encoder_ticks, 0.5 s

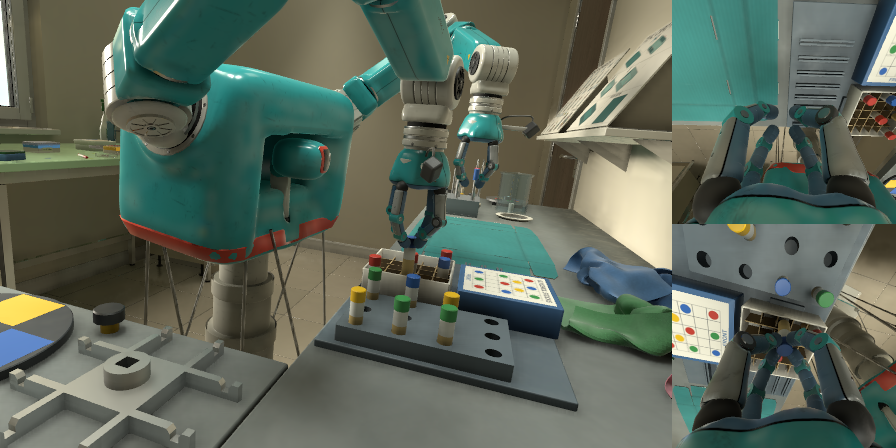R joints 117 46 -97 117 111 -68 -70, 361 -84 109, -1 0 -100, -92 38 1, 13, tips 0 -12 122, 13 0 123, 0 14 122, -13 0 123. L joints 135 63 -117 116 -53 68 24, 395 193 177, -2 -1 -100, 81 -59 -1, 21, tips 0 17 123, 17 0 123, 0 -17 123, -17 0 123. Torso joints 339. Base. Camera 508 -655 250, -42 88 -22, 89 44 8
3384,2567,945,3382,3316,1280,1252,13,0,-12,122,13,0,123,0,14,122,-13,0,123,3586,2760,718,3362,1442,2816,2324,21,0,17,123,17,0,123,0,-17,123,-17,0,123,339,0,0,2048

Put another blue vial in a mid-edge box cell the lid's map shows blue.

3355,2540,908,3388,3260,1319,1279,1,0,-2,115,-7,0,111,0,-5,112,7,0,112,3585,2759,717,3362,1442,2816,2324,21,0,17,123,18,0,123,0,-17,123,-17,0,123,339,0,0,2048
